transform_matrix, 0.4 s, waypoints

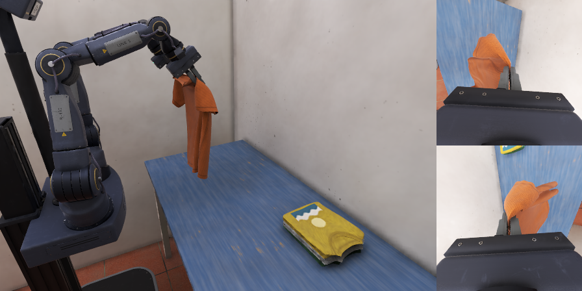R 512 -110 555, 57 0 -82, -82 -1 -57, 4. L 511 185 555, 57 10 -82, 82 1 57, 2. Base. Camera 210 -984 731, 35 84 -42, 92 -40 -4
right matrix: 0.008 -0.821 0.571 0.512 -1.000 -0.006 0.004 -0.110 0.000 -0.571 -0.821 0.555; gripper: 0.004
left matrix: -0.061 0.822 0.566 0.511 0.995 0.007 0.096 0.185 0.075 0.569 -0.819 0.555; gripper: 0.002
base: 0.000 0.000 0.000

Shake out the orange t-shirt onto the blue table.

right matrix: 0.007 -0.820 0.573 0.511 -1.000 -0.006 0.004 -0.109 0.000 -0.573 -0.820 0.556; gripper: 0.006
left matrix: -0.060 0.821 0.567 0.508 0.995 0.006 0.096 0.185 0.076 0.570 -0.818 0.556; gripper: 0.000
